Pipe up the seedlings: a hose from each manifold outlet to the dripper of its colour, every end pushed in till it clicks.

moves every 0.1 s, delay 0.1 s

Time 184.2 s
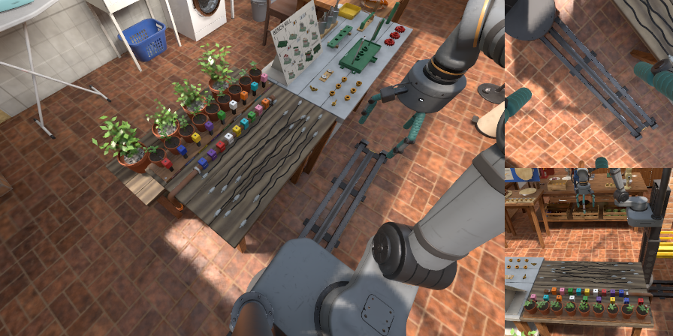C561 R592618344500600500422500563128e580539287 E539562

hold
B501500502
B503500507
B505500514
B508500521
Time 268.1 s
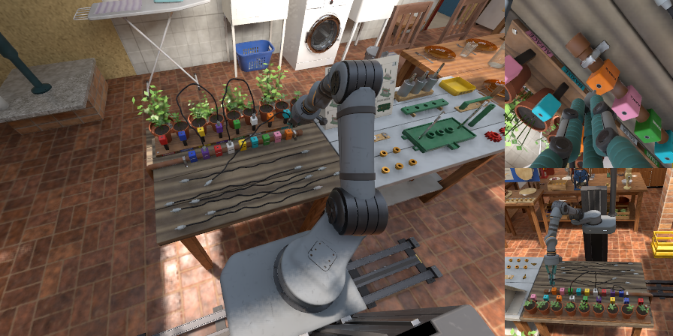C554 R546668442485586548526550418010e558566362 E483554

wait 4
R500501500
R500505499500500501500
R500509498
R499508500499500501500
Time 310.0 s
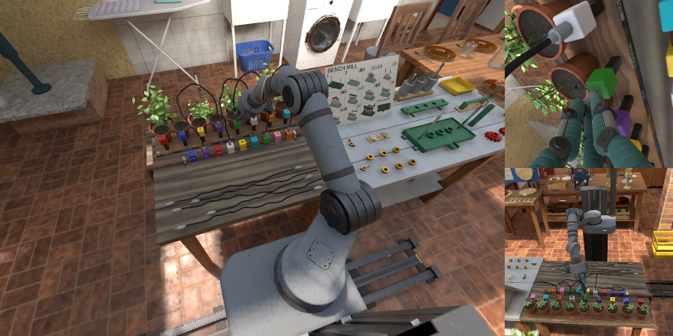C554 R482662447460579547552561441011e531575366 E483554

R501517498
R501520498
R501524497
R502528497
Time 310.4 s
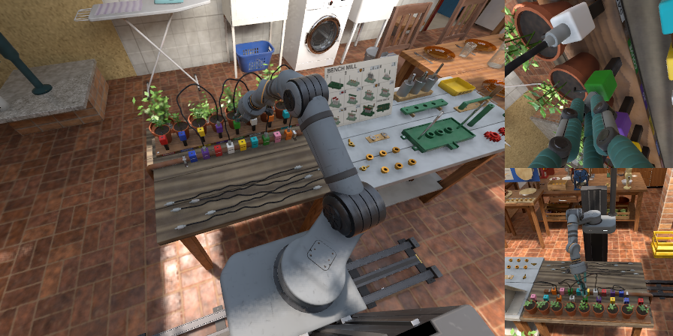C553 R482663448459577549551564442011e532577366 E483554

R501528497
R501523497
R501514498
R501504499
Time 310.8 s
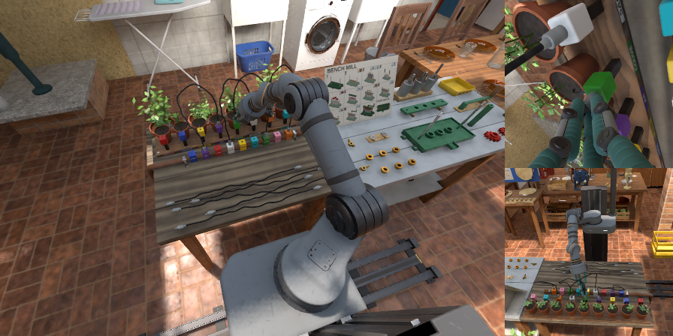C554 R482664448459577548551564442011e532578366 E483554

R501502499e494488505
R501502499e496494504
hold
R501502499
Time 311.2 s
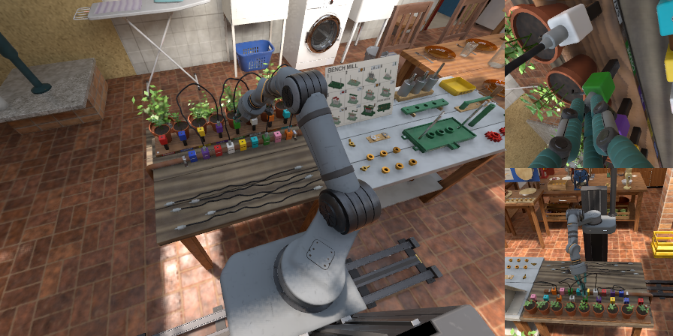C554 R482664447460579546552561441011e531575366 E483554

hold
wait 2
R500500500499500500516
R500499500
R501498499
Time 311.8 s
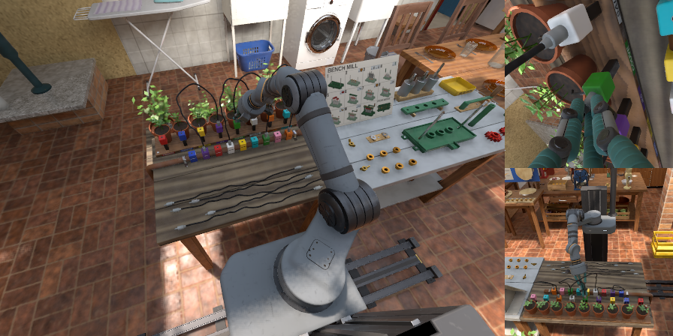C554 R482664447460580545552561440015e531574366 E483554

R502496498
R505488493
R510478488
R517466481
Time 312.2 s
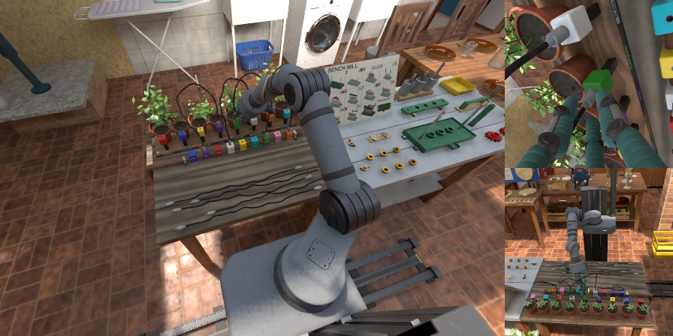C554 R485658444460580546552561440027e533570363 E483554

R521457475
R525453471
R524454466
R518464455499500500500
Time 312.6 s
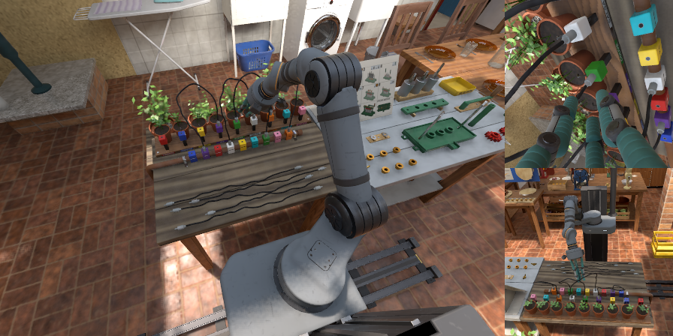C554 R495639432460579546552561440027e542554348 E483554

R508478446497502501494
R491491444490509506500
R476501448484515511500
R468508456481518513500
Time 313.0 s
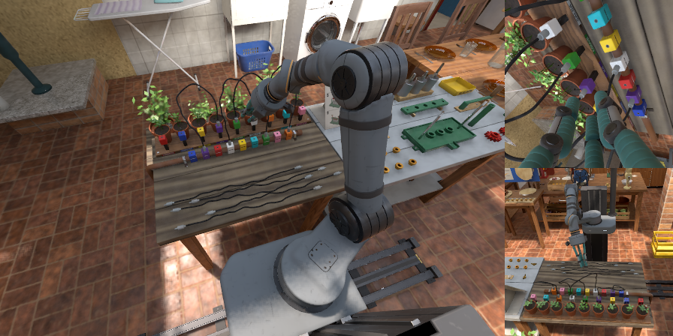C554 R492633409459581542539557428021e545545332 E483554

R467509461480519514500
R467508464480519514500
R468508467481518514500
R468509470481518514500
